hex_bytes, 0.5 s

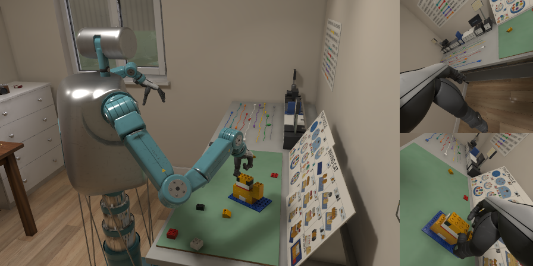R 152 630 1068, -1 100 -1, 67 1 74, 23, tips 17 20 106, 16 73 108, 6 43 74. L -282 504 1691, 0 100 0, -90 0 -43, 96, tips 15 12 123, 21 -106 124, 4 -106 125. Base. Camera 781, -1 39 92, 100 3 0

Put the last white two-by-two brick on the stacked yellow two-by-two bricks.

80080080080080080068F8196EF8E48319488DD7F391AA31800800800800800800000800800800800800800800800800800800800
